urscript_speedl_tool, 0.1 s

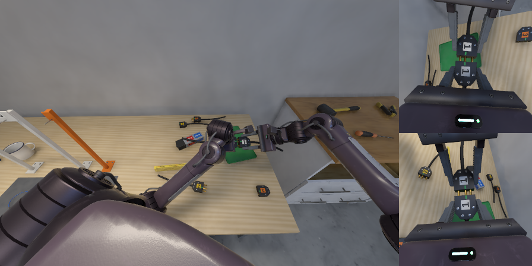R 212 486 396, -72 62 30, -4 -47 88, 50. L 146 477 388, 39 81 43, 4 46 -89, 49. Base. Head 29 47. Camera 1511, 0 73 68, 100 0 0

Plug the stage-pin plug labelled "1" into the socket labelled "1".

speedl(in_tool([0.006, -0.001, 0.014, 0.02, 0.02, -0.02]), a=5) # right
rq_move(163) # right
speedl(in_tool([0.029, -0.003, 0.026, 0.01, 0.05, 0.03]), a=5) # left
rq_move(164) # left
set_base([0.000, 0.000, 0.00])
set_head([0.00, 0.00])
